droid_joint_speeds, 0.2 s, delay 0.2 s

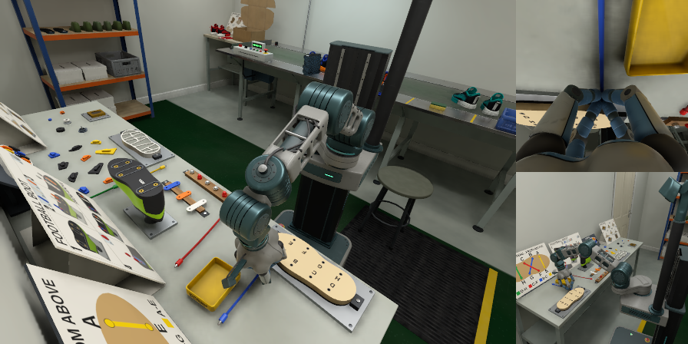R joints -44 46 56 67 2 78 132, 593 94 32, -37 1 -93, -68 -69 27, 6, tips 0 -13 158, 13 0 157, 0 12 156, -12 0 156. Torso joints 577. Base. Camera 982 288 609, -70 -43 -57, -56 82 7

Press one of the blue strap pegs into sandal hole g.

[0.00, 0.00, 0.00, 0.00, 0.00, 0.00, 0.00, 0.86, 0.000, 0.000, 0.000, 0.000, 0.000, 0.000, 0.000, 0.000, 0.000, 0.000, 0.000, 0.000, 0.000, 0.000, 0.000, 0.00]
